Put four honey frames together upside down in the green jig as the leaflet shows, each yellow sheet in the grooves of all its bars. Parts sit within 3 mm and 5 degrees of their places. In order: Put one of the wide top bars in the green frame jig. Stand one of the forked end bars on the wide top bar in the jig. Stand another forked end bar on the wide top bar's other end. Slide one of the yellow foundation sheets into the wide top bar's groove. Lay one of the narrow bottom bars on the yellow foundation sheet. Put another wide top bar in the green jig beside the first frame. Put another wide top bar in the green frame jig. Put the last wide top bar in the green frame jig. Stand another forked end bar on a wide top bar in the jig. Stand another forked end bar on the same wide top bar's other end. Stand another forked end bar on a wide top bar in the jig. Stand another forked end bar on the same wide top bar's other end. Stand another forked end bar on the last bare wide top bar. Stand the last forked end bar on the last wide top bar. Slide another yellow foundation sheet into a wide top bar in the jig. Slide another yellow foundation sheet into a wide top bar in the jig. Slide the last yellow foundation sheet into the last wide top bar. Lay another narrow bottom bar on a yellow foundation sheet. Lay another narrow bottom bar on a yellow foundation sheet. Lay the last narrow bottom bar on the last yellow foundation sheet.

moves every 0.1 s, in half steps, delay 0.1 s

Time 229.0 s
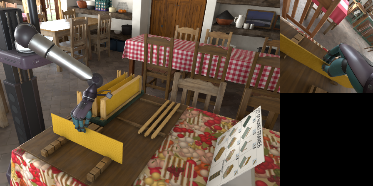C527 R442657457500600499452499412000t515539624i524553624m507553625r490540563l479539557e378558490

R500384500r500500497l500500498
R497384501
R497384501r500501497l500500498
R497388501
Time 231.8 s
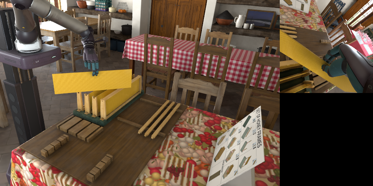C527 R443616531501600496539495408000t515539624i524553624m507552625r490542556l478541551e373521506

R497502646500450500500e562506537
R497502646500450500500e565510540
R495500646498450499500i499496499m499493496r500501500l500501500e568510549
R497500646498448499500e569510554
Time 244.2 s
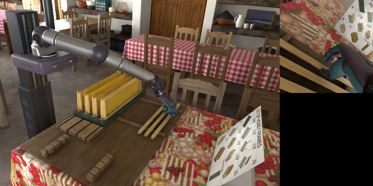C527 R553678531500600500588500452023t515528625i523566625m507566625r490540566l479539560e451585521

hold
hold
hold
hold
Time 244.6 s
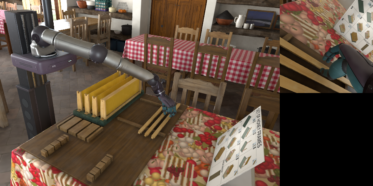C527 R553678531500600500588500452023t515528625i523566625m507566625r490540566l479539560e450585521

hold
R499510497
R501524498
R501536498
R499538497t500502499i500501500
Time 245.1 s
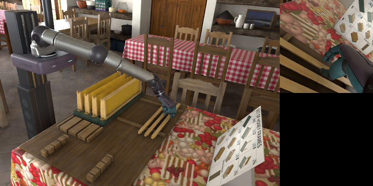C527 R553681531500600500588500453023t515528625i523566625m507566625r490540566l479539560e451588523

R499528497t500506499i500499500m500498500r500500499l500500499
R496516499t500501500r500501500
Rt500504499r500500499
Rt500498500r500500501
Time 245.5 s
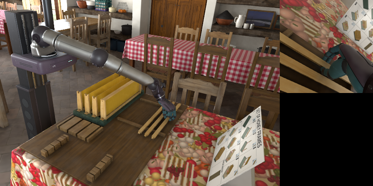C527 R553685531500600500588500452019t515531624i523565625m507565625r490540566l479539559e451591525

hold
R498498499i500497500m500498500
Rt501505499i500498500m500498499r500500499
Rt501512497i499496499m499495498r500500497l500501498
Rt500502500i500499500m500499500r499500500l500500501
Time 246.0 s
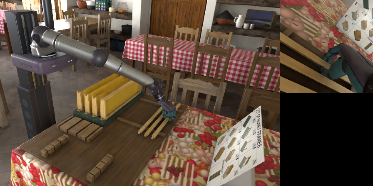C527 R553686531500600500588500452018t515530624i523563625m507563625r490540566l479539559e451592525

Rt500505499i500496499m500496499r500501499l500500499
Rt501512497i499493498m500493498r500500497l501500497
Rt501514495i499493498m499493497r500500497l501501497
R496496499t501515495i499492498m499492497r500500497l501501498
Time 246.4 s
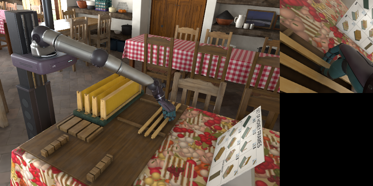C527 R553686531500600500588500452015t515532624i523562625m507562625r490540563l479539556e451592525

R496492499r500500497l500500498
R496482499l500500498
R496470499r500500497l500500498
R496458501
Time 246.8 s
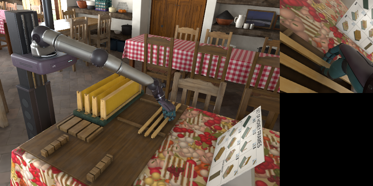C527 R553685531500600500588500452014t515533624i523562625m506562625r490540560l479540554e451591525

R496450501r500501498l500501498
R497448501
R496454499
R496468499r499501499l500501499
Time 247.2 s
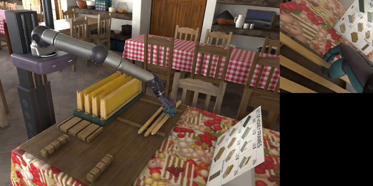C527 R553677531500600500588500452014t515533624i523562625m506562625r490541558l478541552e451584521

hold
hold
Rr500501499
hold
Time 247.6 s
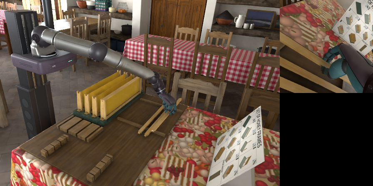C527 R553674531500600500588500452014t515533624i523562625m506562625r490542556l478542551e450582520

hold
R482490509
R462480519
R433468533
R409458540
R391452551498500499500
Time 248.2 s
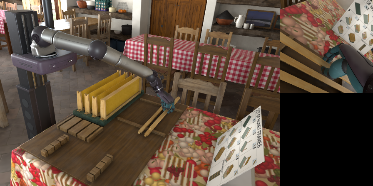C527 R549672533500600500588500452014t515533624i523562625m506562625r490542556l478542551e450577517

R382448554e474414458
R378446557
R379446555
R378446557
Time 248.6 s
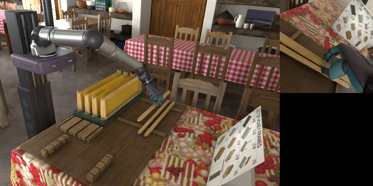C527 R529663543501600499588499452014t515533624i523562625m506562625r490542556l478542551e444560509

R378446557e477436486
R378446559500500500500e478440491
R380444558e478444495
R380444560498498499500e482446503
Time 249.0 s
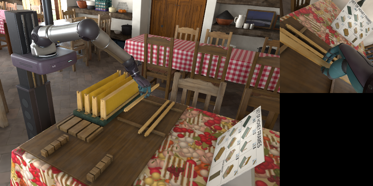C527 R510655553501600499588498452014t515533624i523562625m506562625r490542556l478542551e441549507

R380444560
R378446559
R380448560
R378450559e494460523
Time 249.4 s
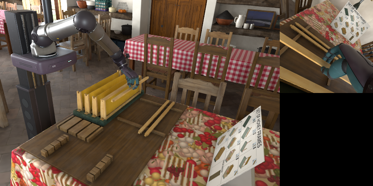C527 R493647561502600499588497453014t515533624i523562625m506562625r490542556l478542551e439542508

R382456559e500470527
R394482554e514492534
R413508548e526514538
R443530532
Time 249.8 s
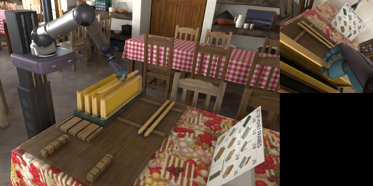C527 R473641571502600498588497453014t515533624i523562625m506562625r490542556l478542551e439537513

R469538517498500499500
R487528506
hold
hold
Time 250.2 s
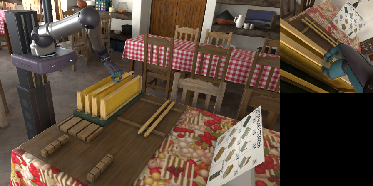C527 R468646575502600498588497453014t515533624i523562625m506562625r490542556l478542551e443541516

hold
hold
R498502499
R498504499502500501500
R498508499
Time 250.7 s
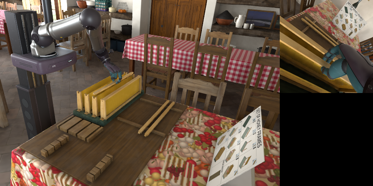C527 R468647575502600498588497453014t515533624i523562625m506562625r490542556l478542551e443542517

R496510499
R497512501
R500510506498500499500
R502506507
